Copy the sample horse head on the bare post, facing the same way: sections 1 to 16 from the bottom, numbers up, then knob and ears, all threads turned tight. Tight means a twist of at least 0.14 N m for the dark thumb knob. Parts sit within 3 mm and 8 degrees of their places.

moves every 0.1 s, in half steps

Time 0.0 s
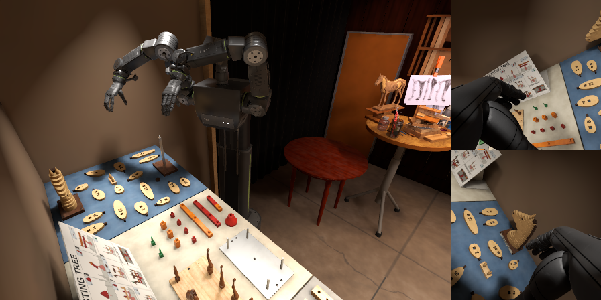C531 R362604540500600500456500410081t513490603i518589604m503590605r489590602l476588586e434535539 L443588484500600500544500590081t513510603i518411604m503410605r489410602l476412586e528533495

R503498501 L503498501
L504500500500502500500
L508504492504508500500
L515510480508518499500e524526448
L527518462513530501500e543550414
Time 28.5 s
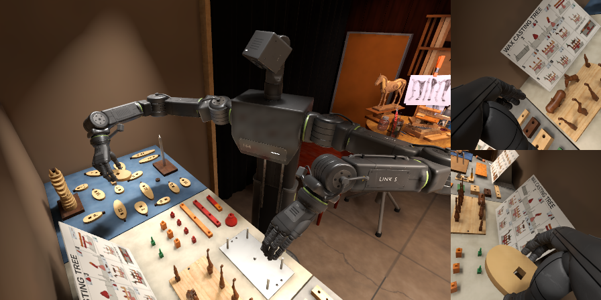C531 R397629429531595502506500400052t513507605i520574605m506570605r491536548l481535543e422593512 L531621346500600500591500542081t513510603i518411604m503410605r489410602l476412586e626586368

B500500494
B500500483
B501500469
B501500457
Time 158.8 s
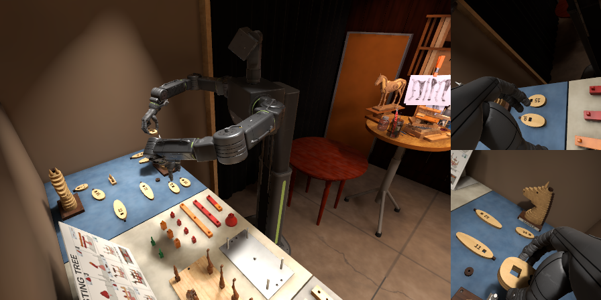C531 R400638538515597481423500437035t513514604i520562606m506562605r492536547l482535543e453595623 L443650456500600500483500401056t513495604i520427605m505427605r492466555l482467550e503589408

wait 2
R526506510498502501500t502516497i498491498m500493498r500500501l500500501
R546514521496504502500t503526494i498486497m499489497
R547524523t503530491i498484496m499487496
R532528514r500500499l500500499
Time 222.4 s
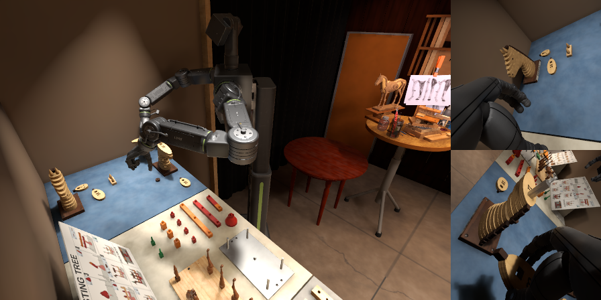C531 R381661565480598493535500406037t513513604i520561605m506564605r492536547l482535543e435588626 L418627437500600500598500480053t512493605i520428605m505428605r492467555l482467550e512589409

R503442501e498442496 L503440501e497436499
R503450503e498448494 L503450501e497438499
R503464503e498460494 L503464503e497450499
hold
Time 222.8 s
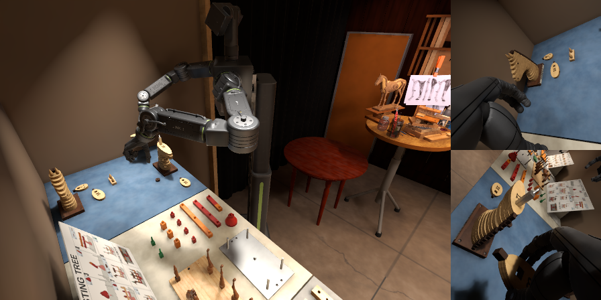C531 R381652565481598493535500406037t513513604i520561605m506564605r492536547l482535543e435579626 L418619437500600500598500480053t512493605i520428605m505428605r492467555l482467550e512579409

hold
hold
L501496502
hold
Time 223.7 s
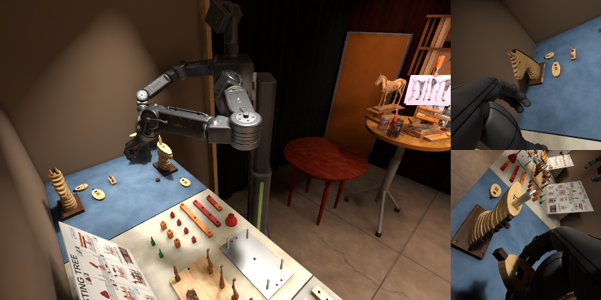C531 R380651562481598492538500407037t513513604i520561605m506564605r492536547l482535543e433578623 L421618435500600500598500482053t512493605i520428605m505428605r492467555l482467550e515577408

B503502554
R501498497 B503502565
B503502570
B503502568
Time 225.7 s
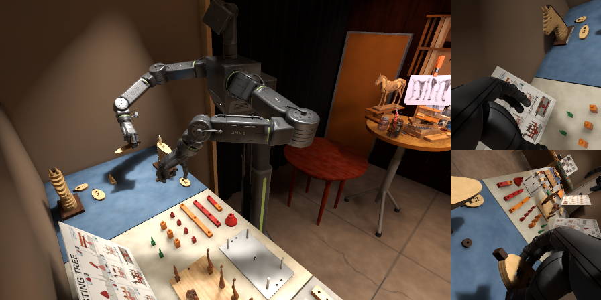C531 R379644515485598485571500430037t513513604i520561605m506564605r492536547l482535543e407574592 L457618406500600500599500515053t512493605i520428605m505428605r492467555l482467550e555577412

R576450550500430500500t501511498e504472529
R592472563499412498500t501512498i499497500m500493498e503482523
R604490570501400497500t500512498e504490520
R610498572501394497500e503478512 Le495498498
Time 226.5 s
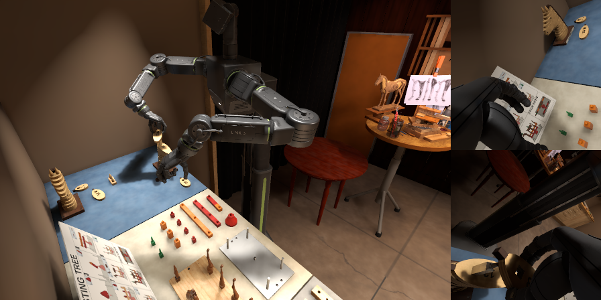C531 R410638534504598479597501522036t514514604i519562605m506564605r492536547l482535543e408563598 L457618407500600500599500515053t512493605i520428605m505428605r492467555l482467550e554578412

R549500533502454499500
R526500519502476499500
hold
Rt499507499i500498500m499494499
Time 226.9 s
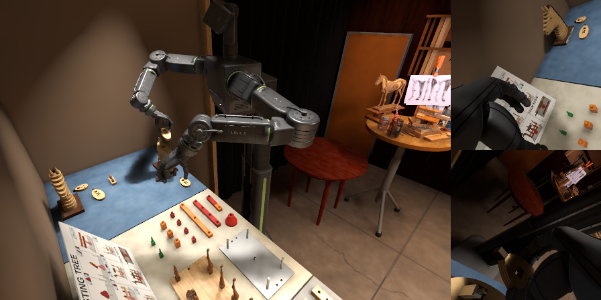C531 R416638538508598481591501542036t514514604i519562605m506564605r492536547l482535543e408560597 L457618406500600500599500515053t512493605i520428605m505428605r492467555l482467550e554578412

hold
hold
Rt499508499
hold
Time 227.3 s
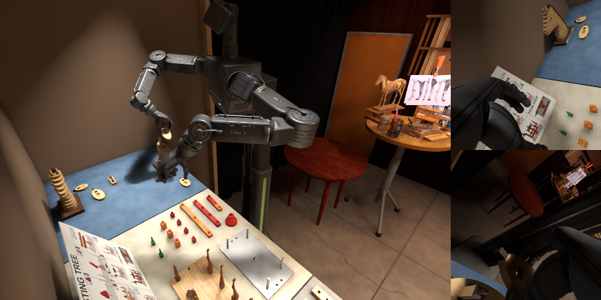C531 R416638538508598481591500542037t513514604i519562605m505565606r492536547l482535543e408560597 L457618406500600500599500515053t512493605i520428605m505428605r492467555l482467550e554578412

R503500501
hold
hold
R486502504498488496500e496494480
R469504505497474493500e492484456
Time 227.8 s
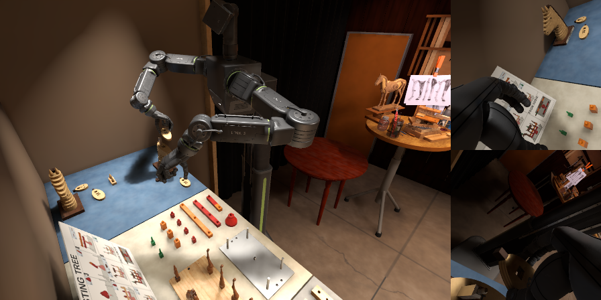C531 R416638538509598481590500543037t513514604i519562605m505565606r492536547l482535543e408560596 L457618407500600500599500515053t512493605i520428605m505428605r492467555l482467550e554578412

R456508504496464491500e490466426
R452514501496462491500e492460410
R463528501498472494500e494480424
R479538502t499510498i500497499m500493498e495510459
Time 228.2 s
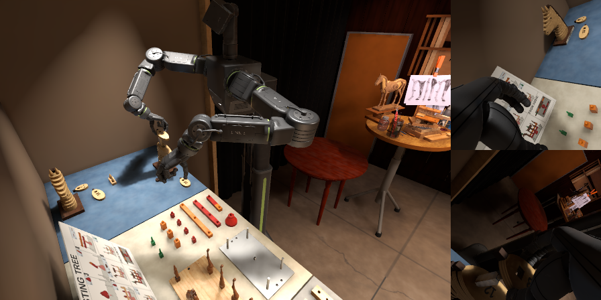C531 R409641538518597482580496560037t513514604i519562605m505565606r492536547l482535543e407555584 L457618406500600500599500515053t512493605i520428605m505428605r492467555l482467550e554578412

R495534504t499511498i500496499m500492498
R501520506t500510498i500497499
Rt500508499i500498500m500494499
hold
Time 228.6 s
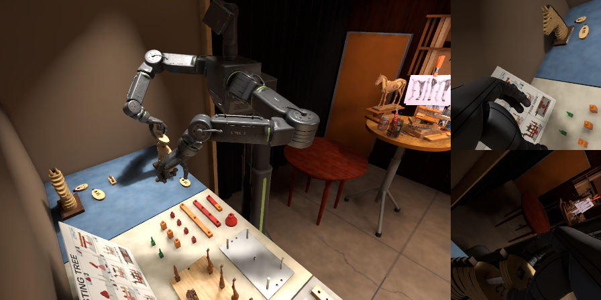C531 R408645539519597482579496562037t512514604i520562605m505564606r492536547l482535543e406558583 L457618407500600500599500515053t512493605i520428605m505428605r492467555l482467550e555578412

hold
hold
hold
R502500504496502502500
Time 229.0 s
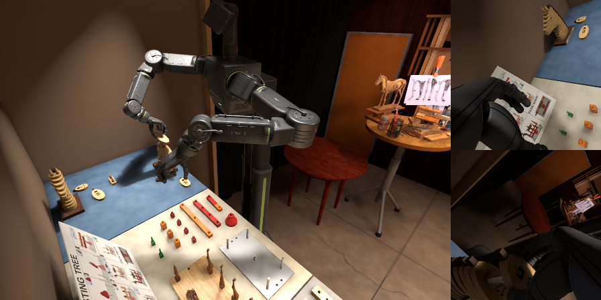C531 R408645538519597482579496562037t512514604i520562605m505565606r492536547l482535543e406558583 L457618406500600500599500515053t512493605i520428605m505428605r492467555l482467550e554578412

R502504504494504501500
R502516504
R502524504
R502522504
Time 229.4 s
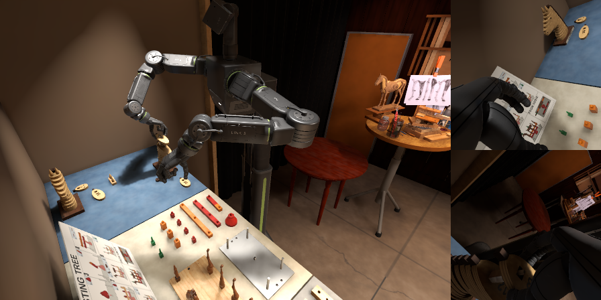C531 R408647539518596479580498560037t512514604i520562605m505565606r492536547l482535543e406559584 L457618407500600500599500515053t512493605i520428605m505428605r492467555l482467550e554578412

hold
R501504502
hold
hold
R502516504
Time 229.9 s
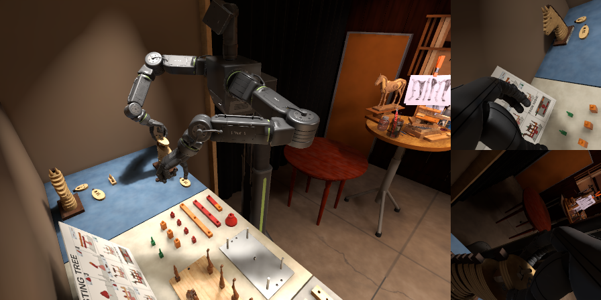C531 R408649538518596479580498560037t512514604i520562605m505565606r492536547l482535543e406560583 L457618406500600500599500515053t512493605i520428605m505428605r492467555l482467550e554578412

R502534504t501508499m500493498
R502546504
R501544502t501506500i500498500m500495499
R501530502t500502500i500499500m500499500
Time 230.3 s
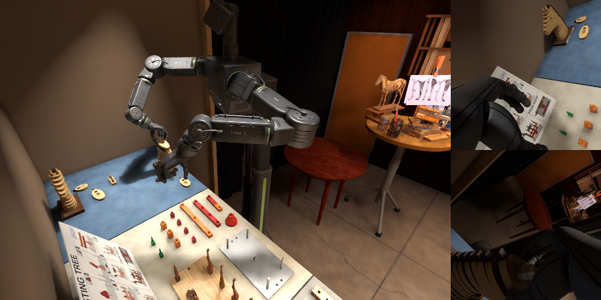C531 R408655539518596479580498560037t513513604i520562605m505564606r492536547l482535543e406565582 L457618406500600500599500515053t512493605i520428605m505428605r492467555l482467550e554578412

Rt499500500i500501500m500501500
Rt499499500i500502500m500502500
Rt500498500i500502500m500502500
Rt500497500i500503500m500502500
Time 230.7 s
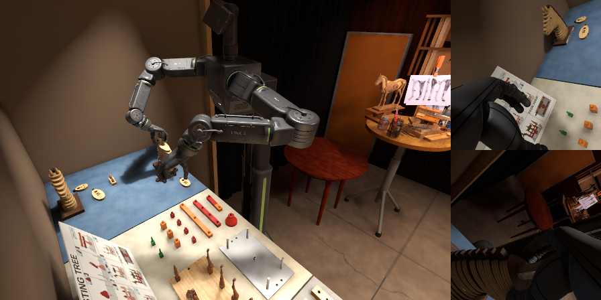C531 R408657539518596479580498560041t512512604i520564605m505567606r492536547l482535543e406566582 L457618406500600500599500515053t512493605i520428605m505428605r492467555l482467550e554578412

R502500504t500495500i500507500m500505500r500499501l500500501
Rt500495500i500508500m500506500l501498502
Rm500504499r500498505l500499504
Rr500499504l500499503
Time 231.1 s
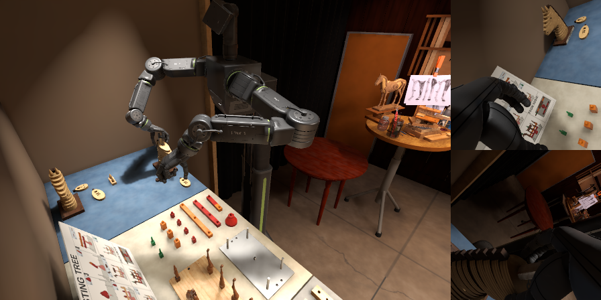C531 R408657539518596479580498560052t512507604i520571605m505572606r492535549l482533545e406567582 L457618406500600500599500515053t512493605i520428605m505428605r492467555l482467550e554578412

hold
Rr500500502l501499504
hold
Rr500500502
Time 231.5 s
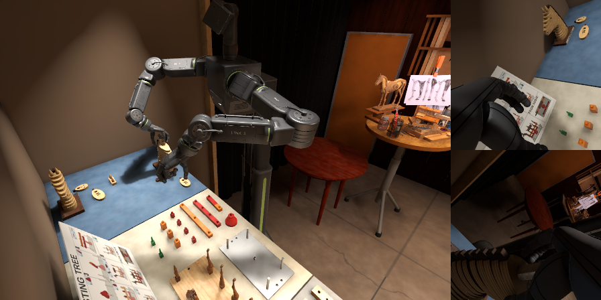C531 R408657539518596479580498560053t512506604i520572605m505572605r492534553l482532550e406567582 L457618406500600500599500515053t512493605i520428605m505428605r492467555l482467550e554578412

Rr500500502
hold
Rr500500502
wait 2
R511476491498500501500t500497500i500503500m500503500 L485468511500502500500
R519454479499502503500 L467434521500506500500
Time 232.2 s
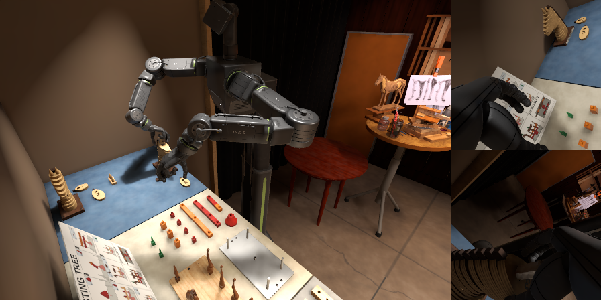C531 R409656538518596479580498560056t512505604i520574605m505574605r492534556l482532550e406566582 L456616407500600500599500515053t512493605i520428605m505428605r492467555l482467550e554578412

R521434469499508503500i500503500 L438398533500512500500
R514424468500518504500e503452507 L417382545500516500500
R490400476502542504500e507440527 L391396556500520500500
R467374488504564505500e513444560 L375424565498522501500
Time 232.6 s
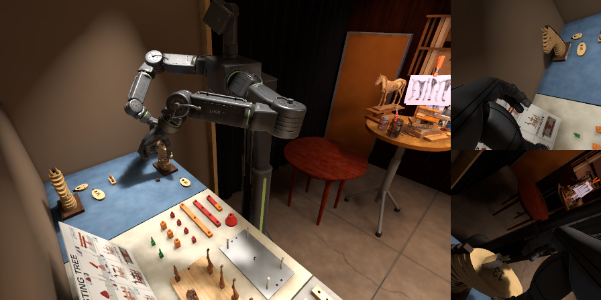C531 R410642532512597477587501549059t512504604i520575605m505575605r492534556l482532550e406558584 L442599413500600500600500506053t512493605i520428605m505428605r492467555l482467550e541567406

R445350500508584503500e521440578 L379458563498522501500
R436338504509594501500e527436578 L396480558499520503500
R430332504508600499500e531432567 L434494539
R431332501510604498500e533442562 L469498520501506502500
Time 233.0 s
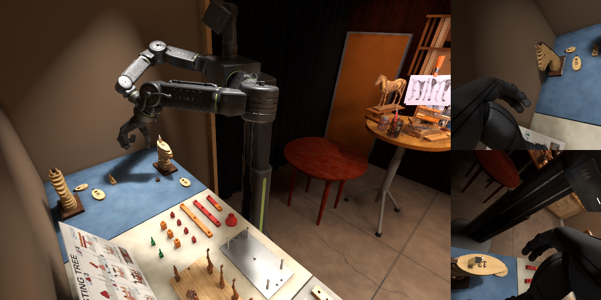C531 R398617533499598479600501499059t512503604i520575605m505575605r492534556l482532550e410548596 L425596421501600500600499495053t512493605i520428605m505428605r492467555l482467550e523555403

R428332499510608498500e532450554 L493500505501502502500
R426336499511610495500e528462545
R421342499510612493500
R419350500508612492500e522466521
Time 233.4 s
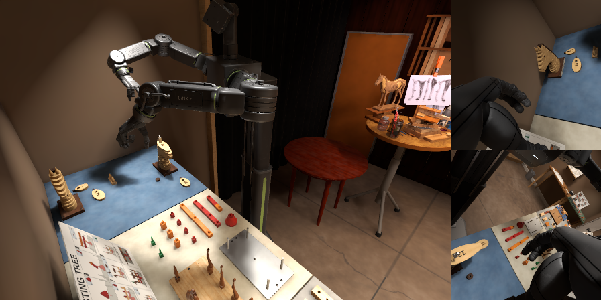C531 R386590532491599489581500442059t512503604i520575605m505575605r492534556l482532550e415540604 L425596421500600500600500495053t512493605i520428605m505428605r492467555l482467550e521554403

R418360501507614491500e522462510
R418368501505614491500e516468502
R418380501504614489500e516462491
R419392500502612490500e511464484
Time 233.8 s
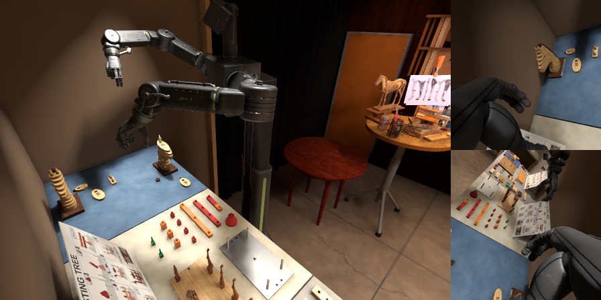C531 R372570532493600498531500405059t512503604i520575605m505575605r492534556l482532550e419534606 L425596422500600500600500495053t512493605i520428605m505428605r492467555l482467550e521555403

R418410501502612488500e510466478
R418428501500614489500e505476476
R416454502498614490500
R416472503496614491500e499484472
